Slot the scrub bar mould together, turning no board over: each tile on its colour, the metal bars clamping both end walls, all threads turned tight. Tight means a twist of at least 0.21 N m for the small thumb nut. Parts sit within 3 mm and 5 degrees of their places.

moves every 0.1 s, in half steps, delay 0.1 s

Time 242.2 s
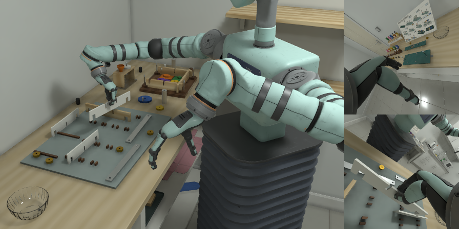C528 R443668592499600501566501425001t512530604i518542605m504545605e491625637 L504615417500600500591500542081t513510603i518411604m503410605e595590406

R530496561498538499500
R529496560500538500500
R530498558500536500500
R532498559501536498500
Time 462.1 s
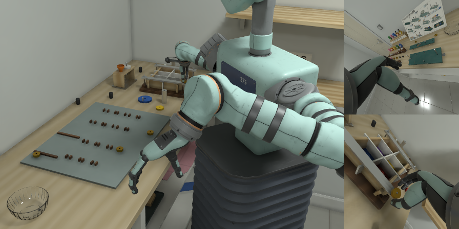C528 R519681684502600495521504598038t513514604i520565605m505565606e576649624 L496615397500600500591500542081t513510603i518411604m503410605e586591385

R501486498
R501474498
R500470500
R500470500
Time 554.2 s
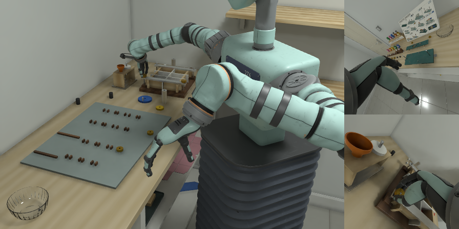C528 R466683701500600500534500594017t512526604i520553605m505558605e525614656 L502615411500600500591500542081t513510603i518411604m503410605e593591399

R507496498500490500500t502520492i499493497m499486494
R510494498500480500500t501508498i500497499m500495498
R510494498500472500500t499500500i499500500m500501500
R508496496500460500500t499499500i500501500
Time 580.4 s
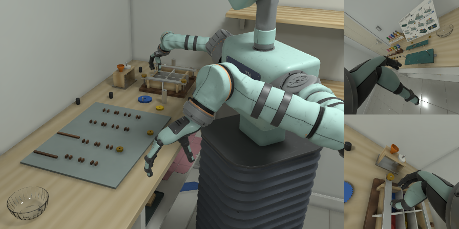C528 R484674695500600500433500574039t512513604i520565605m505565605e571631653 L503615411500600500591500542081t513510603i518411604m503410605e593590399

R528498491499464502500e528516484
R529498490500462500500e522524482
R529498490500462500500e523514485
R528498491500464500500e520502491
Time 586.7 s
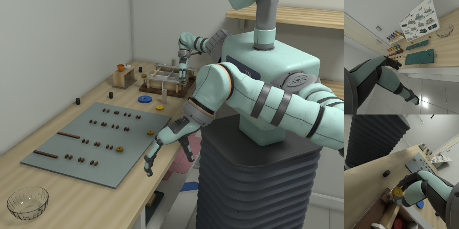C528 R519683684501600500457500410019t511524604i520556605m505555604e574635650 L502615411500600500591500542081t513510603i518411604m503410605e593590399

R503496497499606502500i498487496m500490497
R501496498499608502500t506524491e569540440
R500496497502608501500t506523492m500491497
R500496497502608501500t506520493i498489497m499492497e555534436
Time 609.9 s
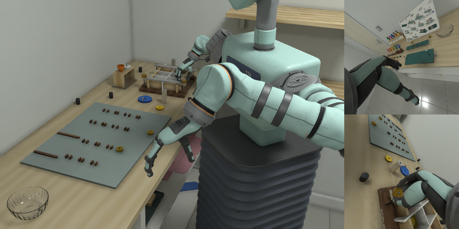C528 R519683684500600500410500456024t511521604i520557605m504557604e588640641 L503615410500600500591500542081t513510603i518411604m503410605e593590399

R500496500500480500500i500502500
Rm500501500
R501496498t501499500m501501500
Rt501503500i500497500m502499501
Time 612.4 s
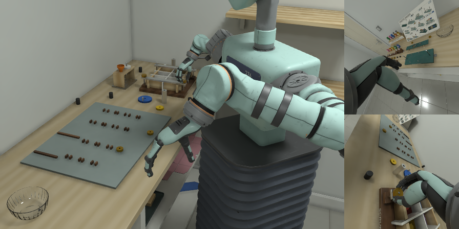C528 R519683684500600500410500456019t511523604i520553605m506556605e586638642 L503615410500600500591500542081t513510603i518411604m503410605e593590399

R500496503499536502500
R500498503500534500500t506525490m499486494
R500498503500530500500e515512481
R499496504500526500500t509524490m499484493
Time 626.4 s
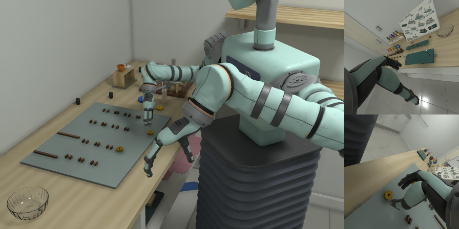C528 R481686583501600500483501401039t512514604i520565605m505566605e544656642 L502615410500600500591500542081t513510603i518411604m503410605e593590399

R503502500
R503516497
R501532496499500502500
R501540496
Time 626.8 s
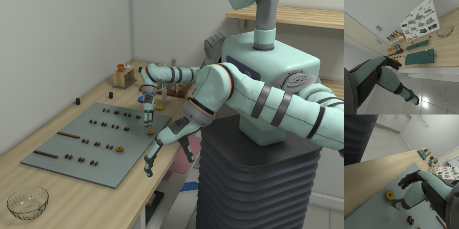C528 R481691583500600500483500401039t512514604i520565605m505566605e545658640 L502615410500600500591500542081t513510603i518411604m503410605e593590399

R503542497
R503534500e512522479
R502522501
R502510501
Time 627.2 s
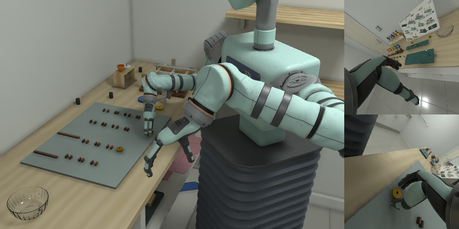C528 R481699582500600500483500401039t512514604i520565605m505566605e548662636 L503615410500600500591500542081t513510603i518411604m503410605e593590399

hold
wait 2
Rt500505500i500495500m500495500
hold
hold
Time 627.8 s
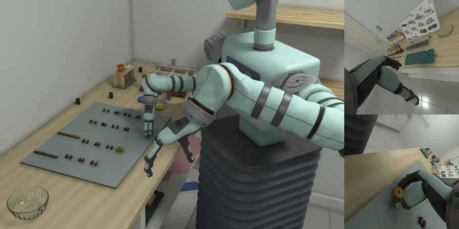C528 R481699582500600500483500401038t512514604i520564605m505565605e548663636 L503615410500600500591500542081t513510603i518411604m503410605e593590399

Rt500504500i500495500m500495500
Rt500504500i500495500
Ri500495500m500495500
Rt500504500i500495500m500495500
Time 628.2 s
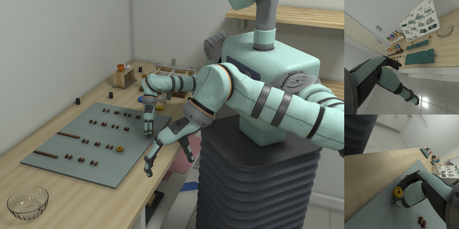C528 R481699582500600500483500401025t512520604i520557605m505558605e548663636 L502615410500600500591500542081t513510603i518411604m503410605e593590399

Rt500499500i501500500m500495500
Ri500501500m500495500
Rt501505499i500497499m500499499
Rt502517496i499491498m500496498
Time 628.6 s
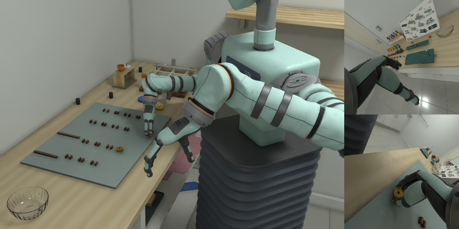C528 R481699582500600500483500401023t512519605i520557605m505553605e548663636 L503615410500600500591500542081t513510603i518411604m503410605e593590399

Rt502518496m500495498
Rt501518495i499491497m500493497
Rt501518495i498489497m499492497
Rt502519494i498488497m499491497
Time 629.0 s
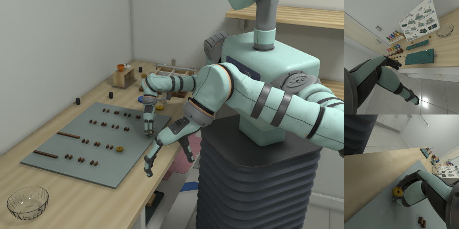C528 R481699582500600500483500401019t513523604i521555605m506553605e548663636 L502615410500600500591500542081t513510603i518411604m503410605e593590399

Rt502520493m499491496
Rt503521493i498488496
R502490501i498487496m500491496
R502476501t503522492
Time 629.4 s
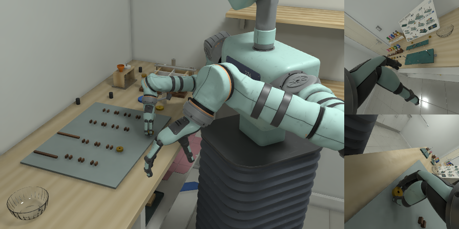C528 R481699582500600500483500401018t512523604i520555606m505553605e548662636 L503615410500600500591500542081t513510603i518411604m503410605e593590399

R500468500
R500464500t502523492i498487495
R503470500i498486495
Rt503526490i498485494m500489495
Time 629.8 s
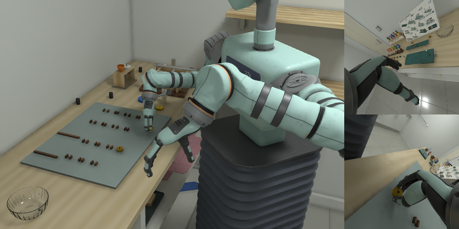C528 R481692582500600500483500401018t512523604i520555606m505553605e546659639 L502615410500600500591500542081t513510603i518411604m503410605e593590399

R502494501
Ri497485495m499489495
hold
B498498500
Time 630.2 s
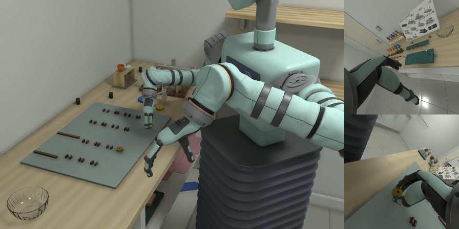C528 R481691582500600500483500401018t512523604i521554605m505553605e546659640 L502615410500600500591500542081t513510603i518411604m503410605e593590399

B491491500
B481481500
B471471501
B464464501
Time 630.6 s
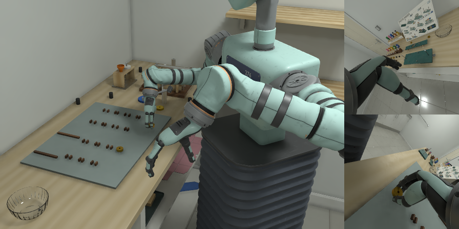C528 R484691588500600501483501401018t512523604i520555606m505553605e550658650 L505616416500600501591499542081t513510603i518411604m503410605e597590410

B460460500
B459459500
B461460501
B464464501
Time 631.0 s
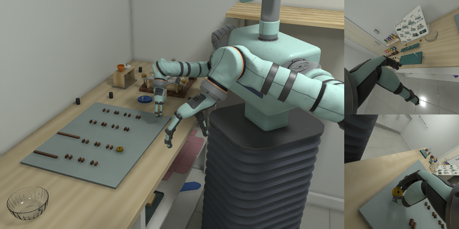C528 R492692611500600499483499401018t512523604i520555606m505553605e556659668 L514614440500600500591500542081t513510603i518411604m503410605e604590427

B470471500
B479479500
B489488500
Ri497484494m500491496
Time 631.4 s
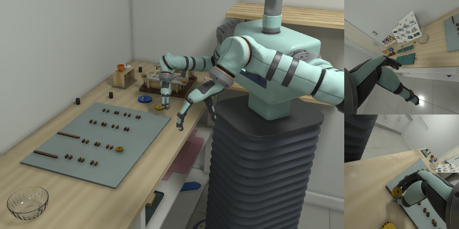C528 R499691630500600499483499401017t512524604i520555606m505552604e562659686 L521614458500600500591500542081t513510603i518411604m503410605e611590446

hold
hold
hold
hold
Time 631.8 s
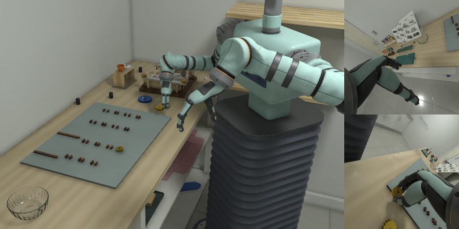C528 R498691628500600500483500401017t512523604i519555606m505552604e562659686 L520615456500600500591500542081t513510603i518411604m503410605e610590446

hold
hold
hold
R500498497
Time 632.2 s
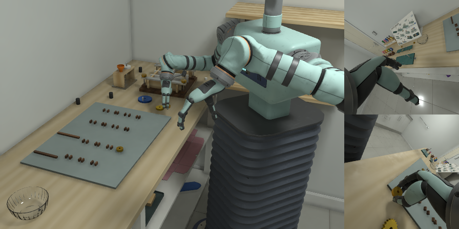C528 R498692629500600500483500401017t512523604i519555606m505552604e562659686 L520614457500600500591500542081t513510603i518411604m503410605e610590446

hold
R502486501
R502466504
R500450518500506500500
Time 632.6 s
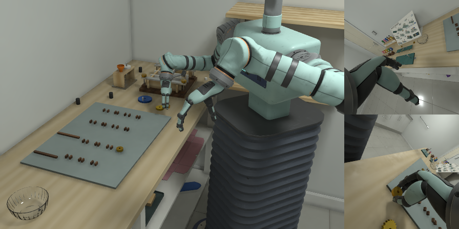C528 R498690629500600500483500401017t512523604i519555606m505552604e561657688 L520615457500600500591500542081t513510603i518411604m503410605e610590446

R497440542500516500500
R492446563500524500500e525468526
R489466579500530500500
R489484589500534500500
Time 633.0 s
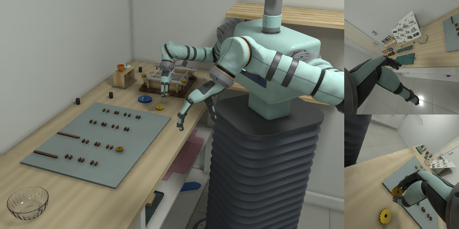C528 R496679639500600500470500405017t512523604i519555606m505552604e566650694 L520615457500600500591500542081t513510603i518411604m503410605e610590446

R489494592500536500500
R489498592500536500500e540498499
R489498592502536501500e532500495
R489498592502536501500e528498497
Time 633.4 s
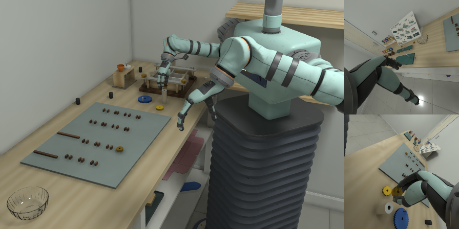C528 R494678659500600499445499416017t512523604i519555606m505552604e575648694 L520615457500600500591500542081t513510603i518411604m503410605e610590446

R489498592501536498500e518496500
R489500592501536498500i499483494m500492497
R489500592502536501500
R488498591502536501500
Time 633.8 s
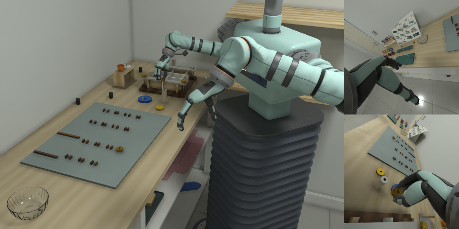C528 R491677680500600499425500434017t512524604i521555606m505552604e578647694 L520615457500600500591500542081t513510603i518411604m503410605e610590446

R488498591503536500500
R489498592503536500500e494502501
R489498592502536501500
R488500591502536501500
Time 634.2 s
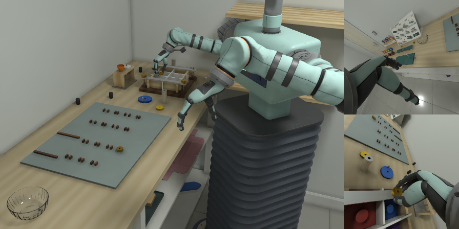C528 R488677700500600499410500457017t511524604i522554606m505552605e577646695 L520615457500600500591500542081t513510603i518411604m503410605e610590446

R488498591503536500500
R488498591501536498500
R489498592502536501500t506525490i496483493m500491496
R491498590502536501500
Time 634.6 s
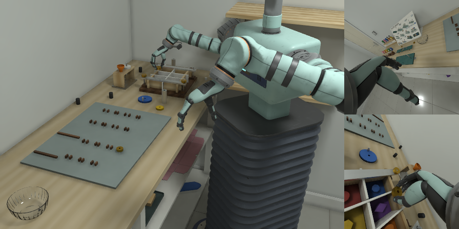C528 R485677720500600499402500482017t511524604i522554606m505552605e572644697 L520615457500600500591500542081t513510603i518411604m503410605e610590446

R489498589503536500500e465494505
R490498582503532500500
R491500568503528500500
R495500550503522500500
